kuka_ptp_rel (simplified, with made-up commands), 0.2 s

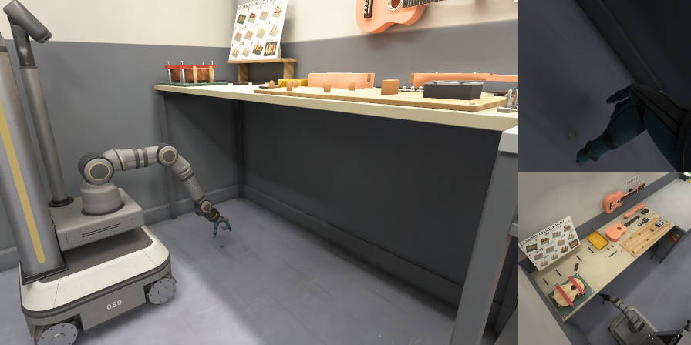R joints 0 82 -3 76 -7 -15 5, 575 -3 79, 0 -4 -100, 100 4 -1, 61, tips 12 -11 103, 13 89 104, 5 37 63. Torso joints 17. Base. Camera -129 -1201 877, 59 74 -32, 78 -62 -1

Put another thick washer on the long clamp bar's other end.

PTP_REL {A1 1.60, A2 1.86, A3 1.53, A4 -1.11, A5 0.01, A6 -0.84, A7 -0.92}
GRIP(60.5)
SET_torso({t1 0.8})
